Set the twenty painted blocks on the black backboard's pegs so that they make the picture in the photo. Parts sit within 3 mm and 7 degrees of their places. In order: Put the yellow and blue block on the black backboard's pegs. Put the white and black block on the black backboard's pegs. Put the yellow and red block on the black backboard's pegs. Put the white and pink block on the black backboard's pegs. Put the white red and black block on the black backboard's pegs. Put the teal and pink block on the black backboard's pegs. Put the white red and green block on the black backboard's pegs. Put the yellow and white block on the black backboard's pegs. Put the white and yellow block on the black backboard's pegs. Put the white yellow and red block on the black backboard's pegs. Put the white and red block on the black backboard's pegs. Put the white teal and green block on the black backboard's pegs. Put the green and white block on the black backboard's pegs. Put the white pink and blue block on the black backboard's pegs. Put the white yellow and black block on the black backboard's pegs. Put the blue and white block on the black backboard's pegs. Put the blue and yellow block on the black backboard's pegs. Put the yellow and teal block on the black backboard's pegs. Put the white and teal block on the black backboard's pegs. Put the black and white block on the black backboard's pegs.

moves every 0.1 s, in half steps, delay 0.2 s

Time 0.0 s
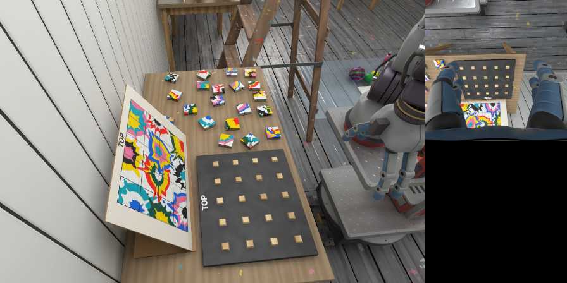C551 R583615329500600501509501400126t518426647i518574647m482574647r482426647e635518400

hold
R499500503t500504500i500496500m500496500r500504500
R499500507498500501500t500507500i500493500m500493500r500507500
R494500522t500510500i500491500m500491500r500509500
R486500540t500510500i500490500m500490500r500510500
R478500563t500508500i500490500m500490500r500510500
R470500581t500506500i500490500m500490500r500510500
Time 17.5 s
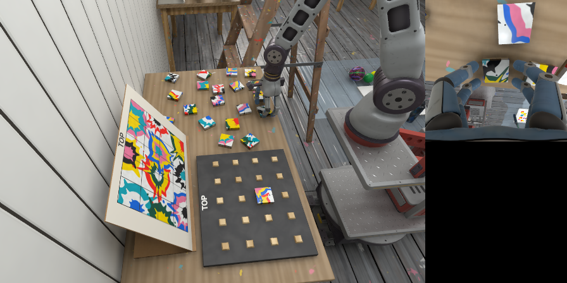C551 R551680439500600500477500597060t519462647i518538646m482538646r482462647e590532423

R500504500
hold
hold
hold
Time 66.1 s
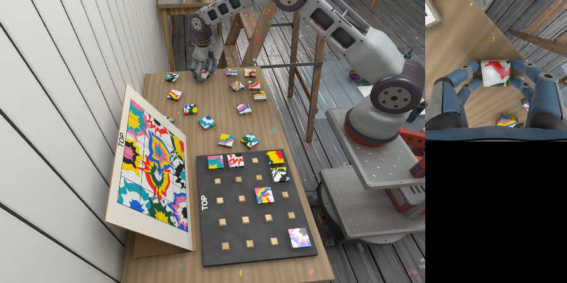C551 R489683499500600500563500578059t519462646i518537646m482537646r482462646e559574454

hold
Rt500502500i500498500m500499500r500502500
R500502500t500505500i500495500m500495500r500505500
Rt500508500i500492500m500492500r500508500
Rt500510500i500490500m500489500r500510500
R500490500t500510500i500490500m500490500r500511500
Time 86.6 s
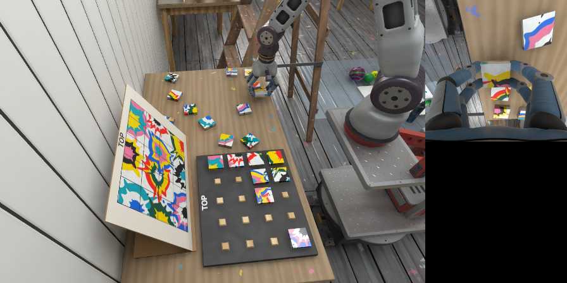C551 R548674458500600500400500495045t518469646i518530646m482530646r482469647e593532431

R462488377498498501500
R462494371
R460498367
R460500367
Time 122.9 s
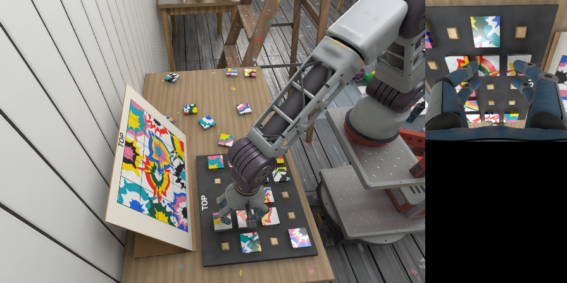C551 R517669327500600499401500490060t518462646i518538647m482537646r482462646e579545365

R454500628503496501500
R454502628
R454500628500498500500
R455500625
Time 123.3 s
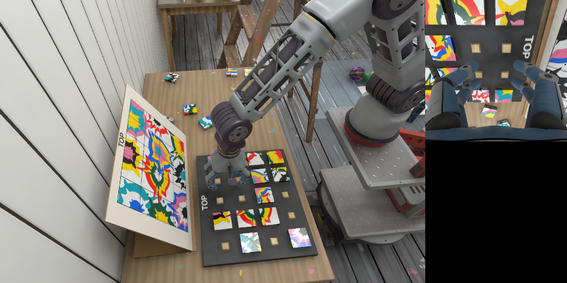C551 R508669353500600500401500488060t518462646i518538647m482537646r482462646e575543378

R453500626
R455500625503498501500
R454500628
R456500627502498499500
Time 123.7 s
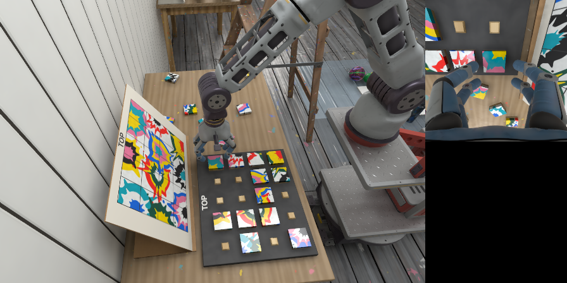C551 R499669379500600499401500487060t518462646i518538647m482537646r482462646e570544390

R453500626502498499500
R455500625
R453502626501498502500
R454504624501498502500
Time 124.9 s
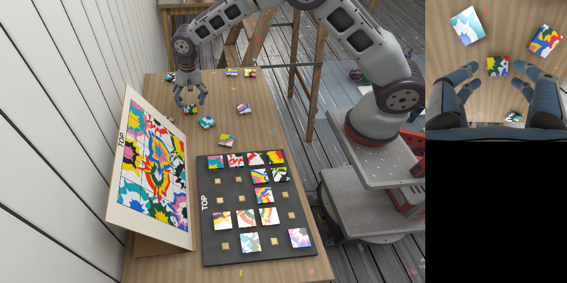C551 R477671441500600499401500483060t518462646i518538647m482537646r482462646e557559423

hold
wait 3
R497512499
R497526499
R497540499
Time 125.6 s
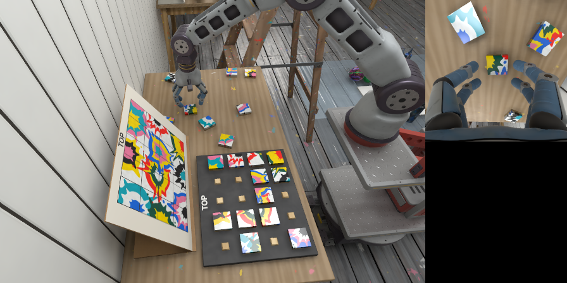C551 R477672441500600500401500483060t518462646i518538647m482537646r482462646e556559423

R498544501
R498540501
R498530501
R500518500
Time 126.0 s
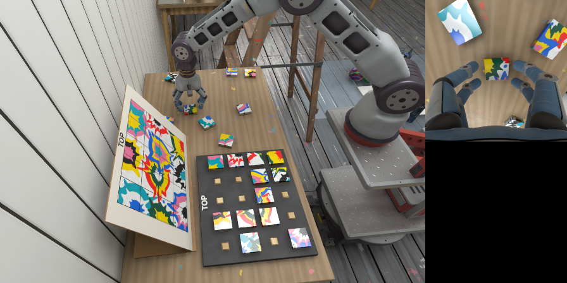C551 R476679441500600500401500483060t518462646i518538647m482537646r482462646e554563424

R500510500
R500502500
hold
hold
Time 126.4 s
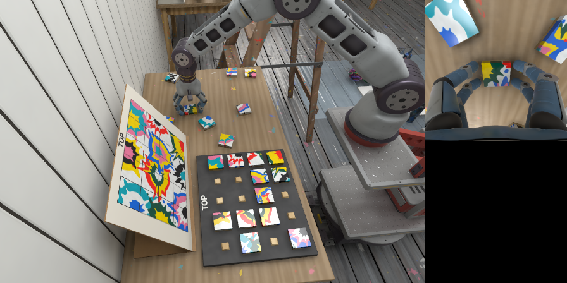C551 R476683441500600500401500483060t518462646i518538647m482537646r482462646e552565424

hold
Rt500503500i500496500m500497500r500503500
R500502500t500507500i500493500m500493500r500507500
Rt500510500i500490500m500490500r500510500
Rt500511500i500489500m500489500r500511500
R500490500t500501500i500497500m500498500r500502500
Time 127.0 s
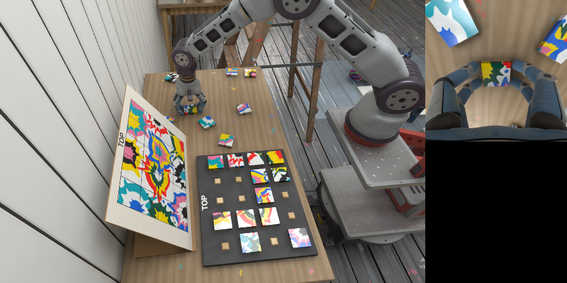C551 R476683441500600500401500483053t518465646i518535647m482535646r482465646e552565424

R499476498t500504498i500491497m500492498r500508498
R502462495t500509497i500485495m500486496r500513496
R506454489500504500500m500486496r500515496
R516454470500510500500t500510498m500487497
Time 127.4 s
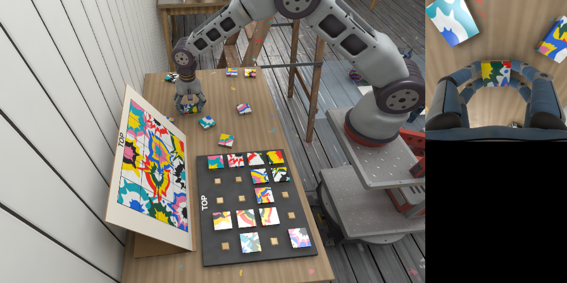C551 R476681441500600500401500483046t518469647i518531647m482531647r482468647e553564424

R527460448500518500500i500487497
R538470422499526498500
R547478406499534498500
R552488393499538498500
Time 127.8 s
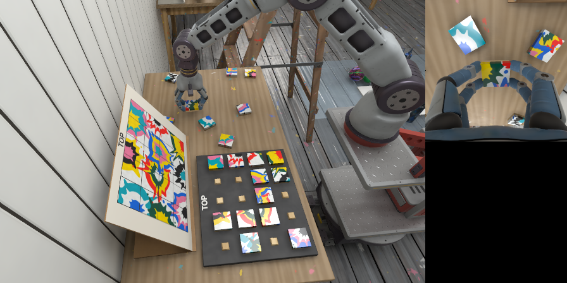C551 R479672435499600500401499490045t518469646i518530646m482530646r482469646e557557420

R557494389500540500500
R556498387500542500500
R557498385499542498500
R557500385497542499500
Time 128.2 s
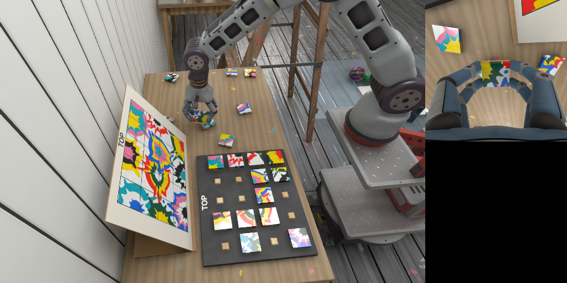C551 R489669415500600500401500515045t518469646i518530646m482530646r482469646e564548409

R557500385497540499500
R556500387497540499500
R555500385499540498500
R558500386500542500500
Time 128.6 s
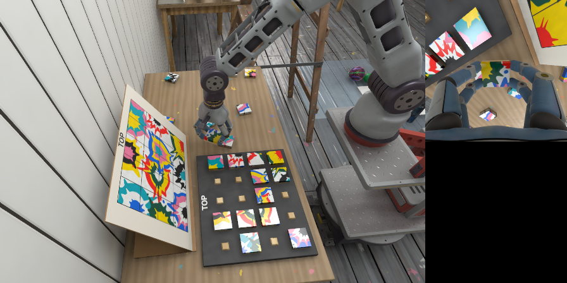C551 R501669391500600500410500543045t518469646i518530646m482530646r482469646e571542398

R557500385498542501500
R556500387497542499500
R556500385497540499500
R556500387499540498500
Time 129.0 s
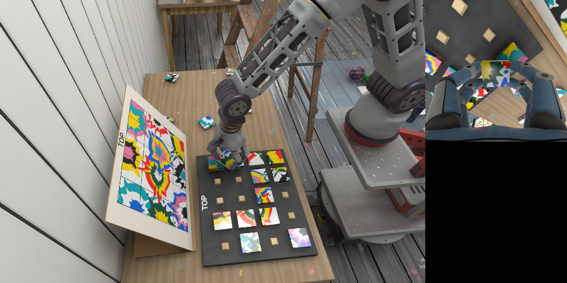C551 R513669368500600501426499568045t518469646i518530646m482530646r482469646e577539386

R557500385499542498500
R556500385497542499500
R556500387498542501500
R555500390498540501500
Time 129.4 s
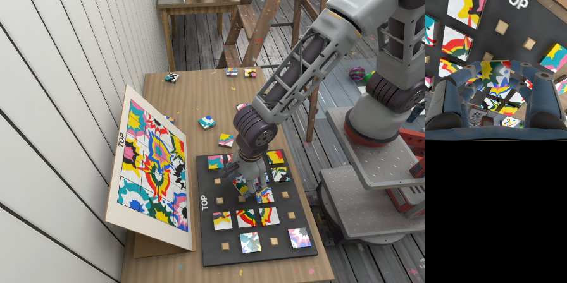C551 R524669344500600501449500586045t518469646i518530646m482530646r482469646e583538375

R553504395499538498500
R547504408499532498500
R539506424499528498500
R526504447497520499500
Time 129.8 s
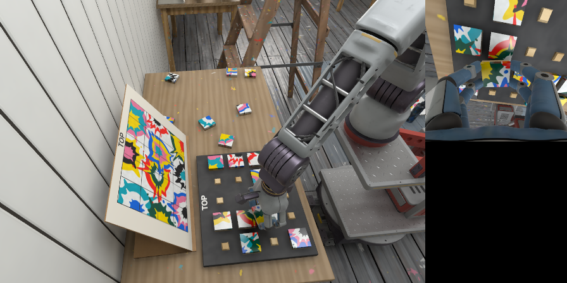C551 R535669321500600501475499597045t518469646i518530646m482530646r482469646e588540364

R515504466498512501500
R509502484498506501500
hold
hold
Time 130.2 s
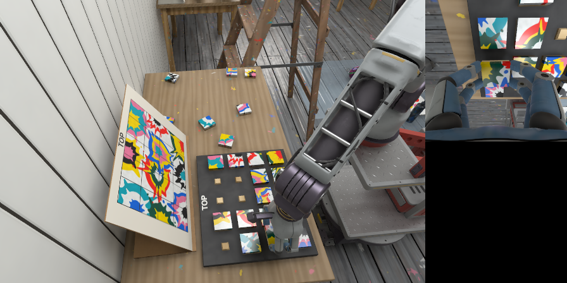C551 R541670309500600500490500599045t518469646i518530646m482530646r482469646e590542358

hold
hold
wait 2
R500508500
R497518499
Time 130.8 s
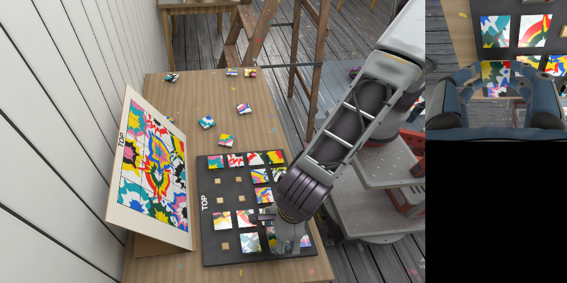C551 R541670309500600500491500600045t518469646i518530646m482530646r482469646e591542357

R498528501
R498528501
R500526500
R500520500
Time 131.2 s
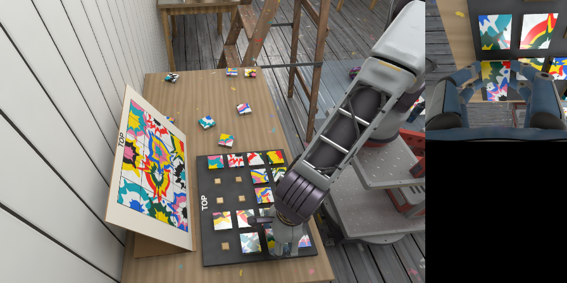C551 R541674309500600500491500600045t518469646i518530646m482530646r482469646e589543356

R500514500
R500510500
R500508500
R500506500
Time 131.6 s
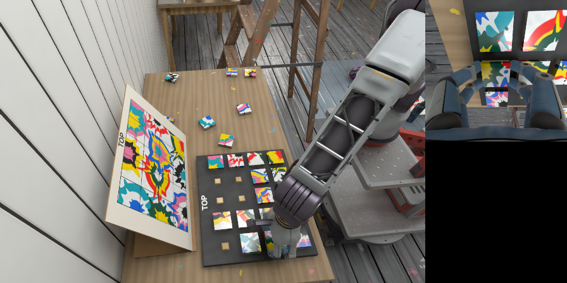C551 R541678309500600500491500600045t518469646i518530646m482530646r482469646e587545354

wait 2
R500504500t500507498i500491498m500490498r500511497
R500506500t500502500i500497500m500497500r500504500
R500504500t500499500i500501500m500501500r500499500
hold
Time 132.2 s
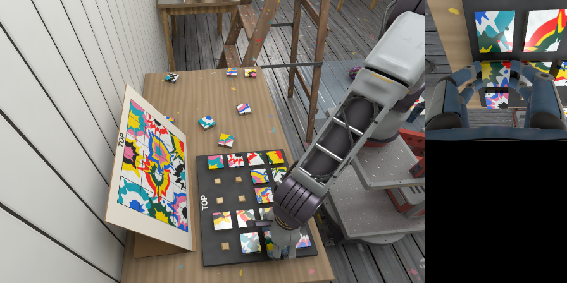C551 R541679309500600500491500600045t518469646i518530646m482530646r482469646e587546354

R500502500t500499500i500501500m500501500r500499500
R500500500i500502500m500502500
R500488500t500497500i500504500m500504500r500497500
R501476502500500500500t500495500i500507500m500508500r500495500
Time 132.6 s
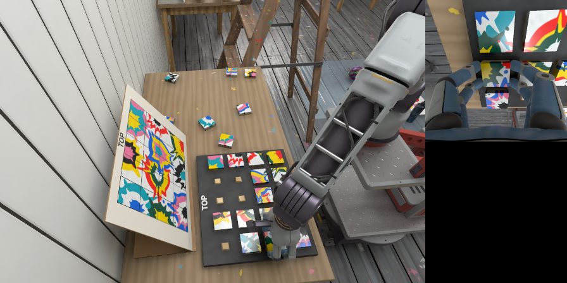C551 R541679309500600500491500600048t518467646i518531646m482531646r482467647e587546354

R500468506i500507501
R499470513i500504501m500504501
R496472534500498500500i500501500m500501501
R494476556
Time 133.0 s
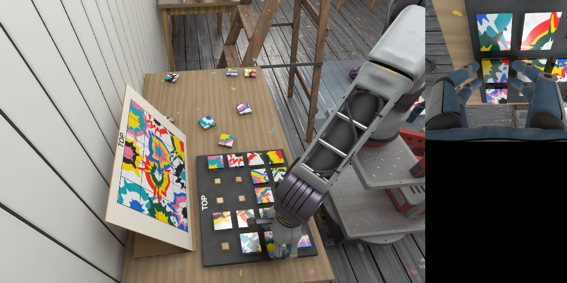C551 R541675309500600500491500600058t518463646i518537646m482537646r482463647e589544356

R492480583500496500500
R491488602500496500500
R491492618500496500500
R489496623502496499500
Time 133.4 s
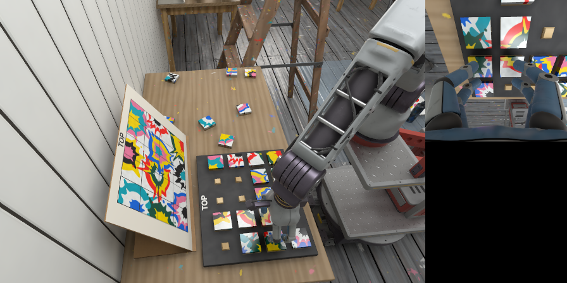C551 R540670320500600500489500599060t518462646i518538646m482538647r482462647e591539363

R490498627502494499500
R490500627502494499500
R490500627
R489500625503496501500
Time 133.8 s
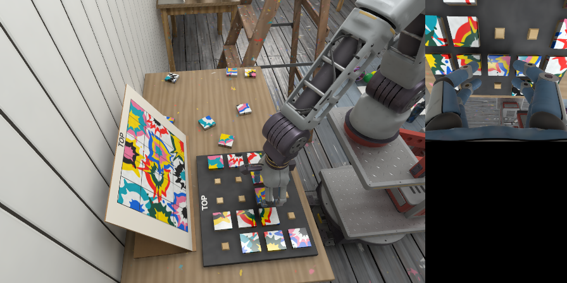C551 R538669344500600500486500599060t518462646i518538646m482538647r482462647e591533376

R489500625503494501500
R490500627
R488500626500496500500
R489500625501494502500
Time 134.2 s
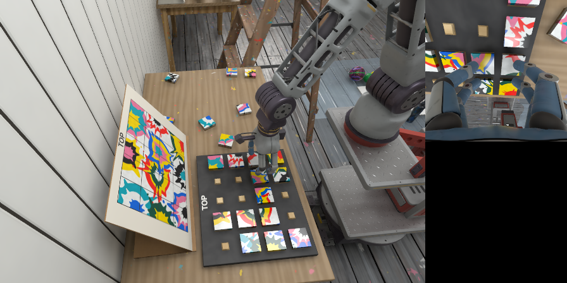C551 R536669370500600500482500598060t518462647i518538646m482538647r482462647e591530389

R489500625503494501500
R490500627
R488500627502496499500
R489500625502494499500
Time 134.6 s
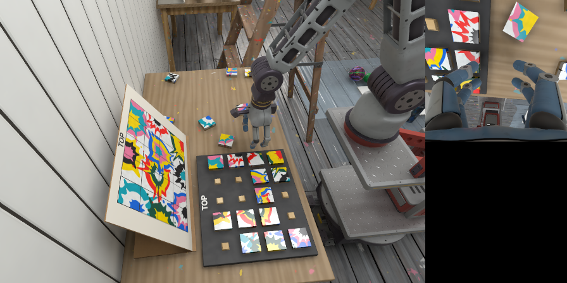C551 R534669396500600499479501598060t518462647i518538646m482538647r482462647e591529400

R491504622
R490506616503496501500
R491508602503496501500
R492508583502496499500
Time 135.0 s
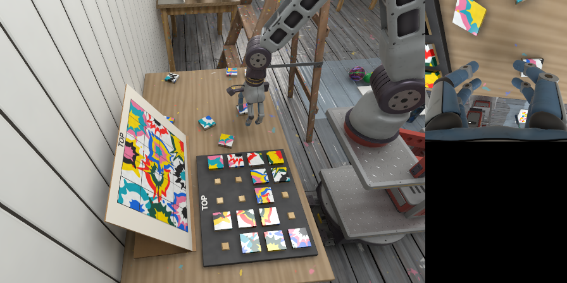C551 R532669421500600499476501597060t518462647i518538646m482538647r482462647e589530412

R493508559
R496506538
R498502518
hold
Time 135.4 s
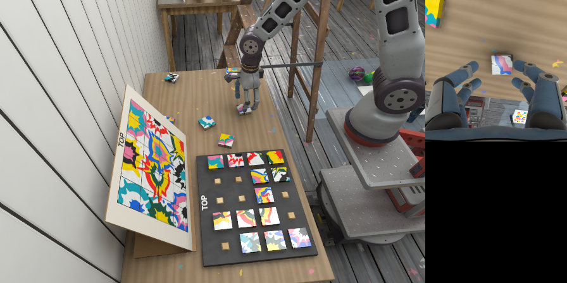C551 R531670439500600499474501596060t518462647i518538646m482538647r482462647e587533421

R500500500
hold
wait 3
R500514500
R500530500
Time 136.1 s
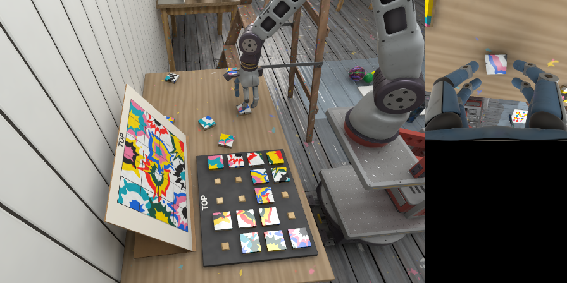C551 R531671441500600500474500596060t518462647i518538646m482538647r482462647e586533422

R498542501
R498544501
R500540500501502502500
R502532499
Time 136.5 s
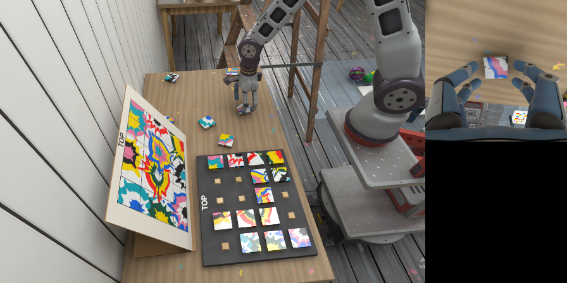C551 R531677442501600500474500596060t518462647i518538646m482538647r482462647e583536423

R500518500
R498510501
hold
R500502500
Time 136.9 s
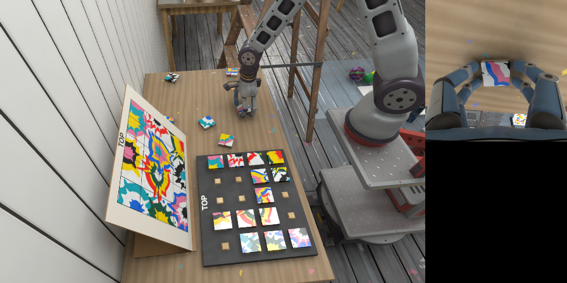C551 R531683441500600500474500597060t518462646i518538646m482538647r482462647e579539425

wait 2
Rt500503500i500497500m500496500r500504500
R500502500t500507500i500493500m500493500r500507500
Rt500510500i500490500m500490500r500510500
Rt500511500i500489500m500489500r500511500
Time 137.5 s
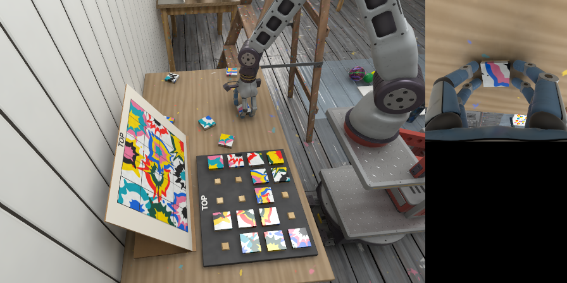C551 R531683441500600500474500597059t518463647i518538646m482538647r482463647e578539425

R500490500t500501499i500498499m500497499r500502499
R502476499t500504498i500492498m500492497r500508497
R502462495500496500500t500508497i500486496m500486496r500513496
R503454486500490500500t500510498i500486497m500485497r500515497
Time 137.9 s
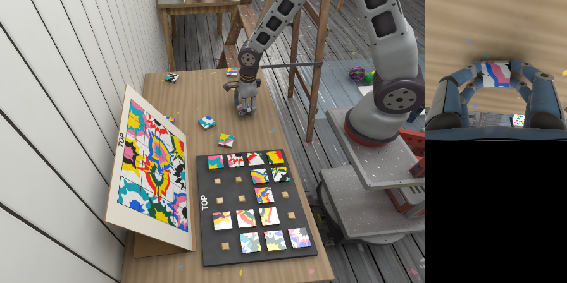C551 R531683441500600500474500597047t518469647i518532647m482532647r482469647e578539425

R506454467500476500500m500486497
R513460445500460500500
R518470420501440497500
R524480402501426497500
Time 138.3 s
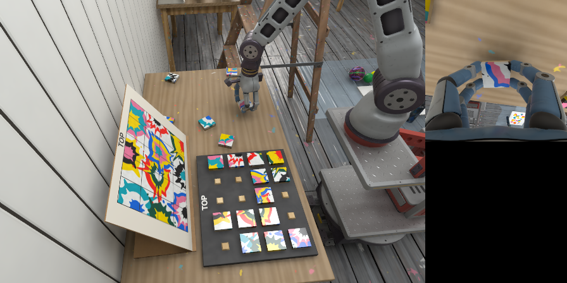C551 R531674438500600500467500594045t518470646i518531646m482531646r482470646e585534421

R525488389500418500500
R527494384498414501500
R527498379500410500500
R529500379499410498500
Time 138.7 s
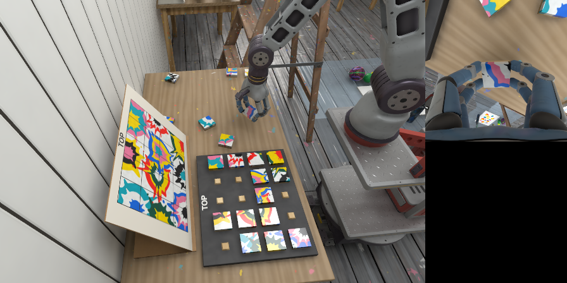C551 R536669420500600501426499568045t518470646i518531646m482531646r482470646e591529411

R529500379499410498500
R528500381499410498500
R527500379498410501500
R527500379497410499500
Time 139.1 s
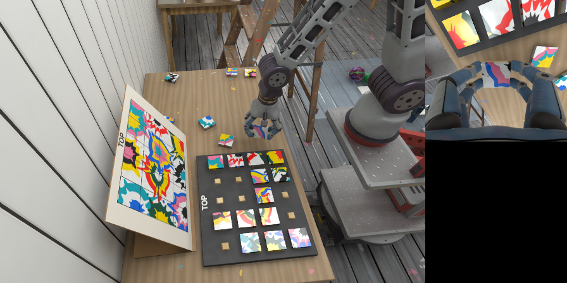C551 R541669395500600501401500511045t518470646i518531646m482531646r482470646e595528400

R527500379497410499500
R527500379499410498500
R527500379500412500500
R525502380500412500500
